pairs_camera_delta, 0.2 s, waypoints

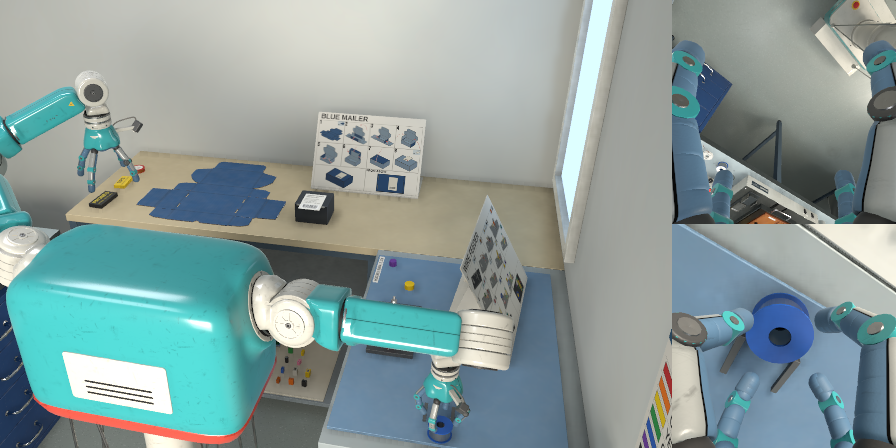R 232 429 1494, 0 87 49, -89 -23 40, 61, tips 0 -37 123, 37 0 122, 0 37 122, -37 0 123. L -548 -118 1608, 0 87 49, 97 11 -20, 126, tips 0 73 123, 73 0 123, 0 -73 123, -73 0 123. Base. Camera 1175, 0 -87 -49

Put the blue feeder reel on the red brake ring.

R: position x=+4 y=+16 z=+11 rotation rx=-0.1 ry=-0.4 rz=-0.3 grip=+1 thumb thumb_x=+0 thumb_y=-1 thumb_z=+1 index index_x=+1 index_y=+0 index_z=+1 middle middle_x=+0 middle_y=+1 middle_z=+1 ring ring_x=-2 ring_y=+0 ring_z=+1 | L: position x=+0 y=+0 z=+0 | base forward=+0 left=+0 turn_left=+0.0
